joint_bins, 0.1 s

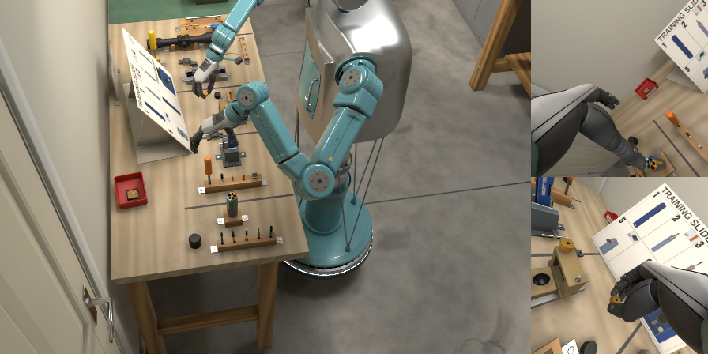R joints 51 56 -75 109 42 -44 32, 454 -214 894, 0 0 -100, 86 50 0, 12, tips 16 33 124, 24 60 125, 7 60 125. L joints 52 49 -30 127 50 -103 47, 456 258 1133, 0 0 -100, -100 0 0, 96, tips 15 12 123, 21 -106 124, 4 -106 125. Torso joints 389. Base. Camera 517 1360 2375, -12 -61 -78, -99 16 2

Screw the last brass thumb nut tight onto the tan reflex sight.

151 130 107 123 174 136 74 0 127 127 128 128 129 128 128 129 128 127 128 128 128 128 128 128 255 128 128 128 128 128 128 128 128 128 129 128 128 128
